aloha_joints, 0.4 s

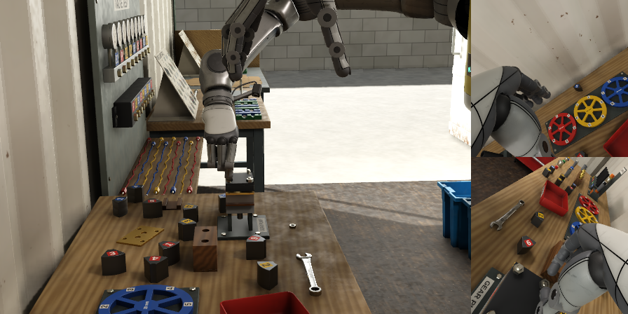R joints 78 63 -107 91 -38 38 96, 572 -193 980, -1 -2 -100, 0 100 -2, 9, tips 17 33 122, 18 69 124, 7 47 80, -11 43 71. L joints 85 103 -67 122 -92 67 -136, 499 342 1266, 0 0 -100, -100 0 0, 104, tips 9 10 133, 25 -112 135, 6 -113 135, -11 -113 131. Torso joints 831. Base. Camera 571 1071 1349, -1 -97 -25, -100 2 -2
[1.486, 1.789, -1.163, 2.123, -1.601, 1.172, -2.370, 1.00, 0.009, 0.010, 0.133, 0.025, -0.112, 0.135, 0.006, -0.113, 0.135, -0.011, -0.113, 0.131, 1.364, 1.103, -1.863, 1.580, -0.656, 0.668, 1.674, 0.09, 0.017, 0.033, 0.122, 0.018, 0.069, 0.124, 0.007, 0.047, 0.080, -0.011, 0.043, 0.071, 0.831, 0.000, 0.000, 0.000]

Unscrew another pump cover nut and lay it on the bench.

[1.485, 1.787, -1.164, 2.121, -1.603, 1.172, -2.371, 1.00, 0.009, 0.010, 0.133, 0.025, -0.112, 0.135, 0.006, -0.113, 0.135, -0.011, -0.113, 0.131, 1.758, 1.041, -2.477, 1.896, -0.631, -0.164, 2.494, 0.09, 0.017, 0.033, 0.122, 0.018, 0.069, 0.124, 0.007, 0.047, 0.080, -0.011, 0.043, 0.071, 0.831, 0.000, 0.000, 0.000]
